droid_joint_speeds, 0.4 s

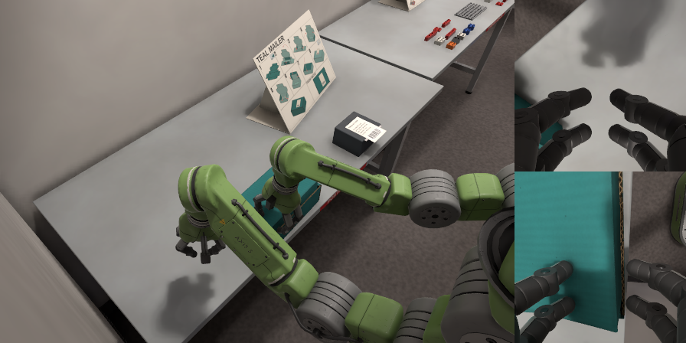R joints -32 6 56 49 41 -128 -103, 533 57 106, 17 0 -99, -99 0 -17, 46, tips 19 -31 146, 18 31 146, -18 32 146, -18 -32 146. L joints 8 9 42 75 62 -149 -75, 585 263 159, 23 1 -97, 61 78 15, 15, tips 18 16 146, 18 -16 147, -18 -15 146, -18 16 147. Torso joints 768. Base. Camera 167 495 893, 48 -49 -73, -73 -68 -2

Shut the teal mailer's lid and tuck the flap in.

[0.06, 0.24, -0.15, -0.33, 0.20, -0.06, 0.03, 0.64, 0.000, 0.000, 0.000, 0.000, 0.000, 0.000, 0.000, -0.003, 0.000, 0.000, 0.006, -0.002, 0.00, -0.01, 0.01, 0.01, 0.01, -0.01, 0.01, 0.88, 0.000, 0.000, 0.000, 0.000, 0.000, 0.000, 0.000, 0.000, 0.000, 0.000, 0.000, 0.000, 0.000, 0.000, 0.000, 0.000]
